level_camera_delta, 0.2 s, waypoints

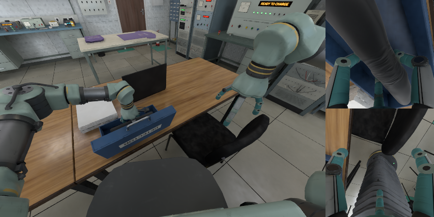R 274 303 295, 0 100 0, 36 0 -93, 142, tips 0 -82 146, 71 41 147, -71 41 147. L -173 521 387, 0 100 0, 53 0 -85, 54, tips 0 39 148, 27 -20 147, -27 -20 147. Base. Head -6 45. Camera 1302, 0 71 70, 100 0 0

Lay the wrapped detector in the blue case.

R500500500500500499500t500499500i500500500m500500500 L496508506500500500498t500499499i505502500m495502499 B500500500
